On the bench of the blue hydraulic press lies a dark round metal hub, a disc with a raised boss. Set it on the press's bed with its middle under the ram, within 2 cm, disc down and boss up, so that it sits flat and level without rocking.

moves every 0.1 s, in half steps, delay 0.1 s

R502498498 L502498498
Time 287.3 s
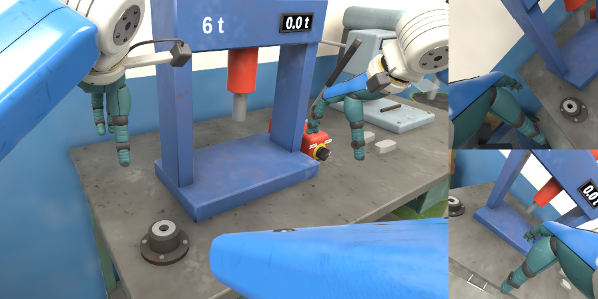C527 R554562380500600500451500587096t515488623i521606624m504606625e643545374 L461554355500600500549500413096t515512623i521394624m504394625e442544266

Rt500499499i500502499
Rt500492497i500509496m500505498
Rt499485492i500517490m500512493
Rt501480487i500522484m500520486
Rt501483487i500517487m500515489
Rt499491491i500510490m500510491
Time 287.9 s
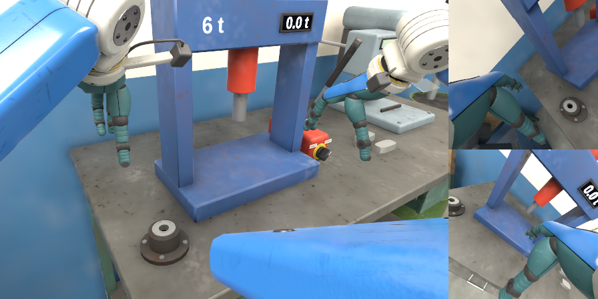C527 R554562380500600500451500587096t515470614i521623615m504622616e643545374 L461554355500600500549500413096t515512623i521394624m504394625e442544266

Rt499496495m500506494
hold
Rt501500500i500498501m500501500
R487502496500498500500t500508508i500493506m500489510
R465510493500494500500t500511509i500491507
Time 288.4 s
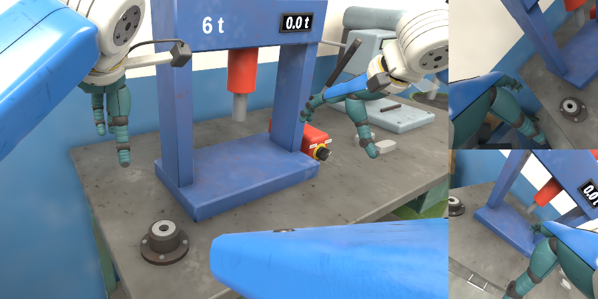C527 R554562380500600500451500587096t515465607i521629608m504629609e642545374 L461554355500600500549500413096t515512623i521394624m504394625e442544266

R435522488500488500500t500509507i500494505m500494505
R410532483500484500500t500501501i500494505m500497502
R394538480502480502500t500499499i500496503
R392538480502480502500t500499499
R394538480502480502500t500501500
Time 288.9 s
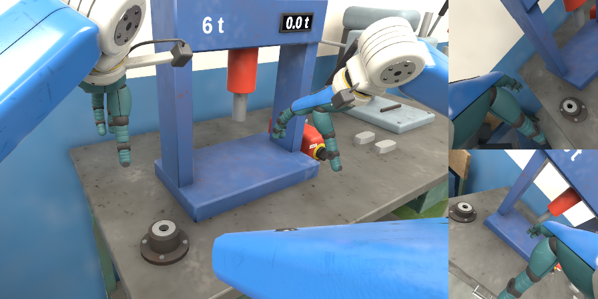C527 R535569377500600500441500581096t515473615i521619617m504619618e624551377 L461554355500600500549500413096t515512623i521394624m504394625e442544266

R394540480500482502500i500499500m500499500
R396544479500480502500t500503501i500497501m500498500 L502496498
R398544481500480502500t500502501i500501500m501500500
R398548483500480502500i500501500m500501500
R398548483501482504500m500501500e427512483
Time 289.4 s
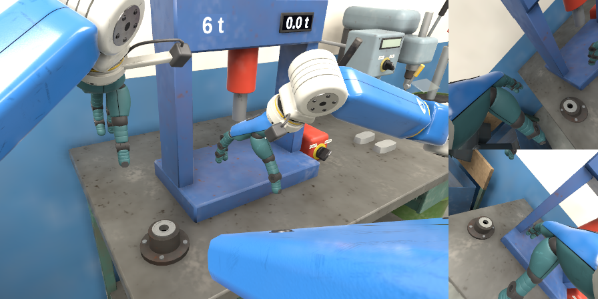C527 R509580373500600500429500570096t515476616i521617617m504618618e603556375 L461554355500600500549500413096t515512623i521394624m504394625e442544266

R400552483501480504500
R402552482502480502500
R409554484500482502500
R415552485500484502500
R432542490501486504500
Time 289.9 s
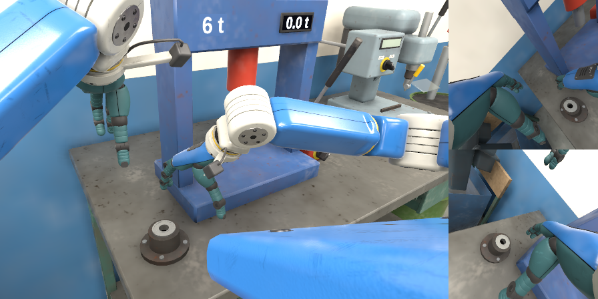C527 R487593369500600501419499559096t515476616i521618617m504618618e588558370 L461554355500600500549500413096t515512623i521394624m504394625e442544266

R450532491501488504500
R473518496
R490508498
hold
R504498499500500500500
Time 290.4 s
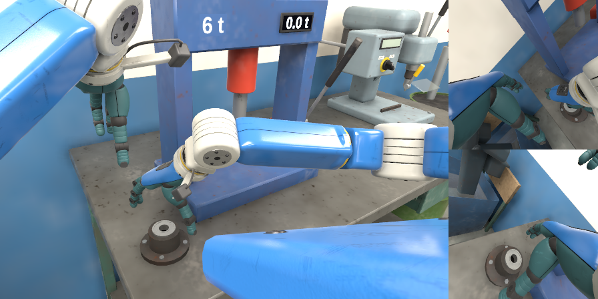C527 R475600367498600501415498552096t515476616i521618617m504618618e580559365 L461554355500600500549500413096t515512623i521394624m504394625e442544266

R504496499
R504502499t500502502i500493504m500495503
R504520499t500504503
R504542499t500504503i500494504m500495504
R504554499t500504502i500497502m500495503
R504556499i500498501
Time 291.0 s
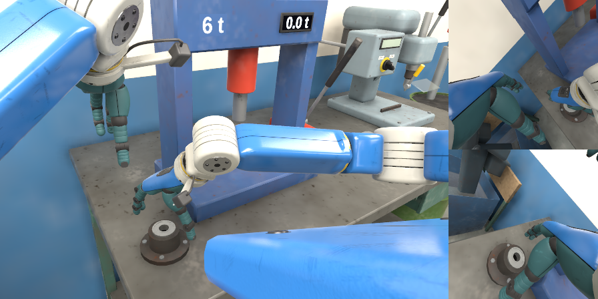C527 R475605367499600501415499552096t515479618i521612621m504614621e580561365 L461554355500600500549500413096t515512623i521394624m504394625e442544266

R504548499t500502501e501516492
R504536499t500499499i500499500
R502520500t500503500i500496501m500498500
R504512499t500502501i501500500m500499500
R502504500t500505502i500498501m500499500
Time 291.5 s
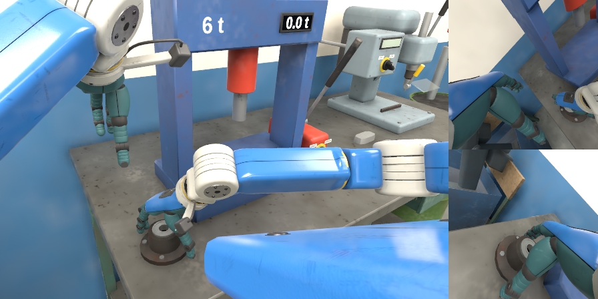C527 R475616367499600501415498552096t515483619i521607623m504609623e581566362 L461554355500600500549500413096t515512623i521394624m504394625e442544267

Rt500511504i500494502m500496501
Rt500519504i499487503m500493501
Rt500515503i500491502m500495501
Rt500491498i500508498m500505500
Rt500488497i500510497
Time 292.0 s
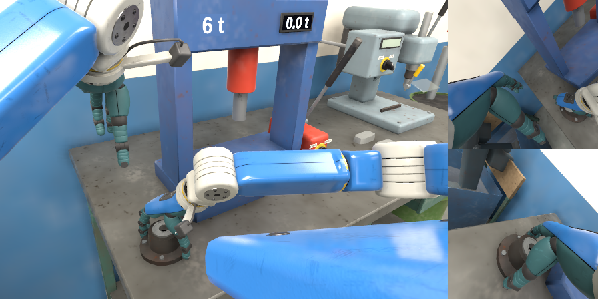C527 R475617367499600501415499552094t515494623i521601624m504604624e581566362 L461554355500600500549500413096t515512623i521394624m504394625e442544267

Rt501487496i500510497m500505499
Rt500496499i500503499
R504494497t500501500i500499500
hold
hold
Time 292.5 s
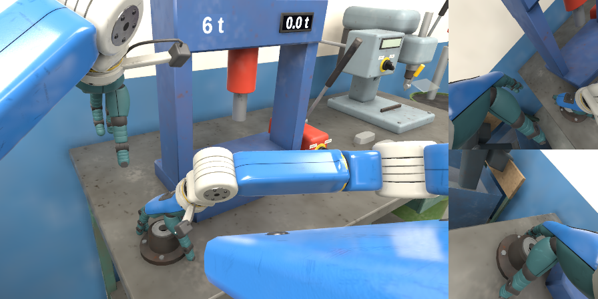C527 R475617367499600501415498552096t515482621i521610622m504610623e581566362 L461554355500600500549500413096t515512623i521394624m504394625e442544267

hold
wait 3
R504494499
R506494499
hold
R504496497
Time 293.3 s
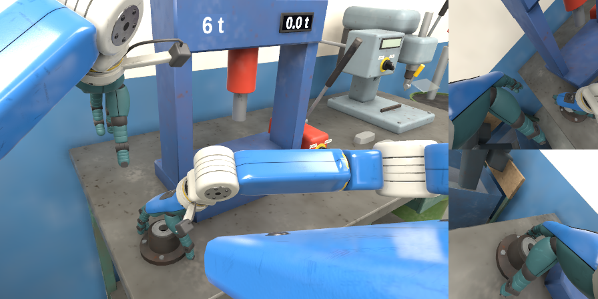C527 R475616367499600501415498552096t515484621i521610622m504610623e581566363 L461554355500600500549500413096t515512623i521394624m504394625e442544267

hold
hold
R502498500
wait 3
R502498500
R502500500
hold
hold
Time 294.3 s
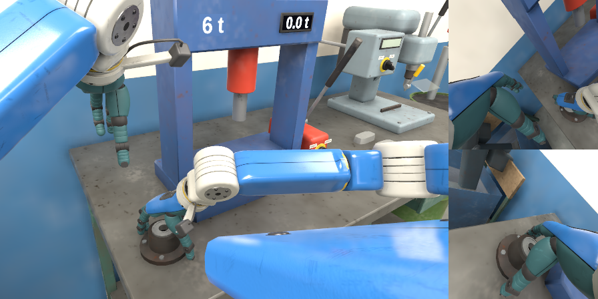C527 R475617367499600501415498552096t515484621i521610622m504610623e581566362 L461554355500600500549500413096t515512623i521394624m504394625e442544267

hold
R504498497
hold
hold
R502498500
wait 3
Rt500504502i500496502m500495502
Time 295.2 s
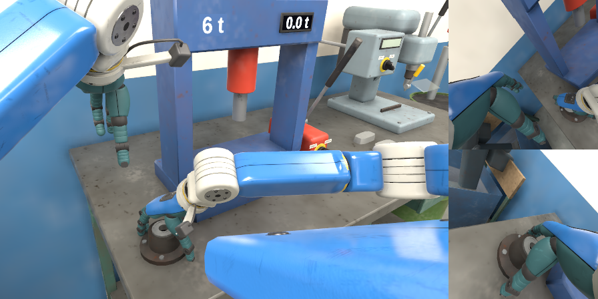C527 R475617367499600501415498552096t515484621i521610622m504610623e581566362 L461554355500600500549500413096t515512623i521394624m504394625e442544267

hold
Rt500504502i500496502
Rt500504502i500497502m500495501
Ri500497501
Rt500504501i500497501m500495500
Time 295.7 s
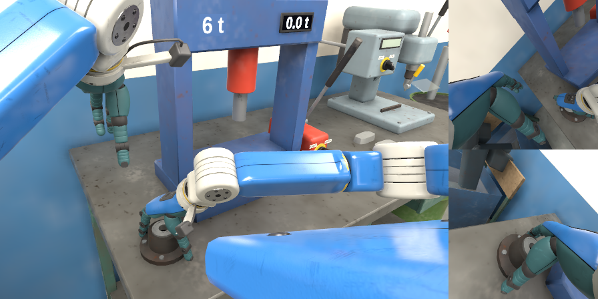C527 R475617367498600501415498552096t515489623i521604625m504605625e581566362 L461554355500600500549500413096t515512623i521394624m504394625e442544267

Rt500506501i501500500m500494500
Rt500502501i500501500m500495500
Rm500494500
Rt500509502i500497501m500497501
Rt500522503i500489503m500493501
Rt501535502i499481504m500489501
